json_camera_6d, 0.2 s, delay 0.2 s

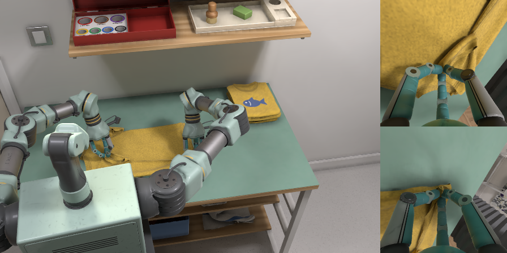R 22 125 1558, 8 96 26, -11 27 -96, 5, tips 0 -17 143, 7 -2 147, -8 -1 146. L -335 110 1558, 20 84 50, 88 6 -47, 1, tips 0 6 147, 9 -6 141, -4 -7 147. Base. Camera 1993, 1 -71 -70
{"right": {"position": [0.022, 0.125, 1.558], "rotation": [0.990, -0.044, -0.131, -0.115, 0.266, -0.957], "gripper": 0.005, "thumb": [0.000, -0.017, 0.143], "index": [0.007, -0.002, 0.147], "middle": [-0.008, -0.001, 0.146]}, "left": {"position": [-0.335, 0.110, 1.558], "rotation": [0.423, -0.535, 0.731, 0.883, 0.063, -0.465], "gripper": 0.001, "thumb": [0.000, 0.006, 0.147], "index": [0.009, -0.006, 0.141], "middle": [-0.004, -0.007, 0.147]}, "base": [0.000, 0.000, 0.000]}

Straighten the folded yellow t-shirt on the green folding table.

{"right": {"position": [0.022, 0.126, 1.560], "rotation": [0.992, -0.044, -0.117, -0.102, 0.258, -0.961], "gripper": 0.025, "thumb": [0.000, 0.000, 0.134], "index": [-0.026, -0.015, 0.119], "middle": [0.026, -0.014, 0.119]}, "left": {"position": [-0.335, 0.113, 1.564], "rotation": [0.423, -0.527, 0.737, 0.884, 0.059, -0.465], "gripper": 0.023, "thumb": [0.000, -0.020, 0.129], "index": [-0.007, 0.004, 0.130], "middle": [0.027, 0.015, 0.118]}, "base": [0.000, 0.000, 0.000]}
